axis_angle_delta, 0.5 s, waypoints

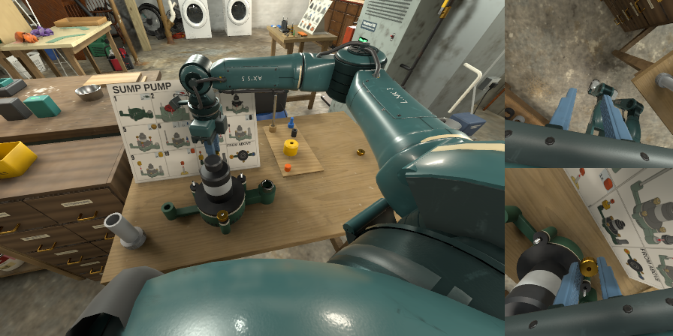R 491 -150 132, 0 0 -100, 76 -65 0, 25. L 339 391 265, -1 0 -100, 29 -96 0, 36. Base. Head -31 47. Camera 98 -41 484, 59 -35 -73, -51 -86 0

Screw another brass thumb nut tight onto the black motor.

right position: -3.1 8.3 -0.2; rotation: 0.01 -0.01 -1.00 7.7; gripper: 0.0
left position: 0.0 0.0 0.0
base: 0.0 0.0 0.0
